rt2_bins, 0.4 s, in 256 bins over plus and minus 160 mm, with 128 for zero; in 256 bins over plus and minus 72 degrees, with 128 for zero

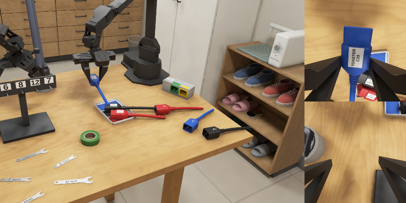R 153 -41 123, -9 49 -87, 98 19 0, 66. L 202 150 103, 1 1 -100, 9 100 1, 35. Camera 1174 -227 619, -72 48 -50, 51 86 8

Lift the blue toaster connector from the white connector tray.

0 128 128 128 128 128 128 0 116 114 124 129 131 64 158
